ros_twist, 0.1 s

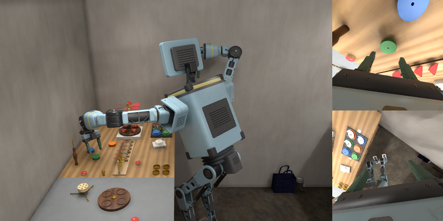R 341 -265 1187, 0 0 -100, 0 -100 0, 110. L 419 598 864, -36 1 -93, 0 -100 -1, 66. Base. Camera -1080 1307 1779, 69 -62 -38, -68 -74 -3

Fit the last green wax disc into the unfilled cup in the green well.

right_twist: {linear: {x: 0.000, y: 0.000, z: 0.000}, angular: {x: 0.00, y: 0.00, z: 0.00}}
right_gripper: {position: 0.110}
left_twist: {linear: {x: -0.003, y: 0.004, z: -0.060}, angular: {x: 0.00, y: 0.00, z: 0.00}}
left_gripper: {position: 0.063}
cmd_vel: {linear: {x: 0.000, y: 0.000}, angular: {z: 0.00}}
